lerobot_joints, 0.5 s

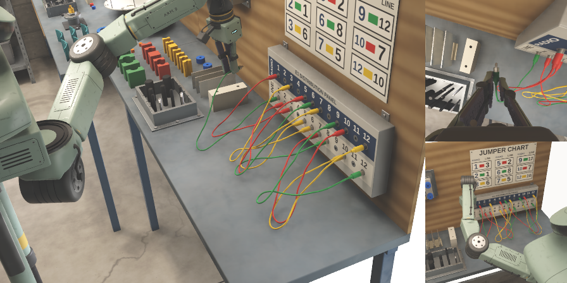R joints -60 108 72 74 -99 -105 -28, 784 202 189, 13 2 -99, 17 -99 0, 11. Torso joints 606. Base. Camera 177 -955 829, 34 75 -56, 88 -46 -9
{"j1.pos": -59.6, "j2.pos": 107.7, "j3.pos": 72.1, "j4.pos": 74.0, "j5.pos": -99.2, "j6.pos": -104.5, "j7.pos": -28.4, "grip.pos": 9, "t1.pos": 605.9, "forward.pos": 0.0, "left.pos": 0.0, "turn_left.pos": 0.0}

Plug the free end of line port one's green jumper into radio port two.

{"j1.pos": -49.5, "j2.pos": 110.5, "j3.pos": 71.6, "j4.pos": 73.5, "j5.pos": -102.2, "j6.pos": -106.1, "j7.pos": -27.8, "grip.pos": 0, "t1.pos": 605.8, "forward.pos": 0.0, "left.pos": 0.0, "turn_left.pos": 0.0}
